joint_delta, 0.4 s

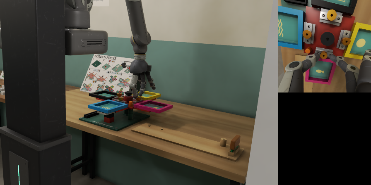R joints -12 50 -7 112 12 22 -23, 540 49 941, 0 0 -100, 99 15 0, 31, tips 0 -28 176, 30 123 159, 0 26 178, -30 125 157. Torso joints 975. Base. Camera -595 -775 1267, 79 57 -22, 59 -80 5

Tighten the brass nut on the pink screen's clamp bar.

R526520526491468482431490t500506500i500502498m500495500r500500500 B500500500
